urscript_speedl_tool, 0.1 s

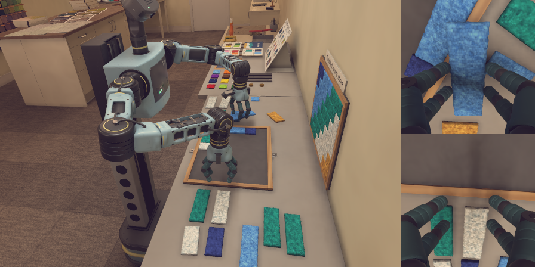R 20 650 752, -3 100 2, 99 3 -12, 52, tips 19 -33 131, 19 34 132, -19 34 131, -19 -34 131. L 141 649 1187, 0 100 0, -36 0 93, 43, tips 19 29 131, 19 -30 131, -19 -30 131, -19 30 131. Base. Camera 711, -4 53 85, 100 7 0

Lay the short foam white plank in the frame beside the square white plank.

speedl(in_tool([-0.223, -0.073, -0.002, -0.06, 0.00, 0.00]), a=5) # right
rq_move(137) # right
set_thumb([0.000, 0.000, 0.000]) # right
set_index([0.000, 0.000, 0.000]) # right
set_middle([0.000, 0.000, 0.000]) # right
set_ring([0.000, 0.000, 0.000]) # right
speedl(in_tool([0.040, -0.111, 0.003, -0.01, -0.04, 0.53]), a=5) # left
rq_move(190) # left
set_thumb([0.000, 0.000, 0.000]) # left
set_index([0.000, 0.000, 0.000]) # left
set_middle([0.000, 0.000, 0.000]) # left
set_ring([0.000, 0.000, 0.000]) # left
set_base([0.000, 0.000, 0.00])
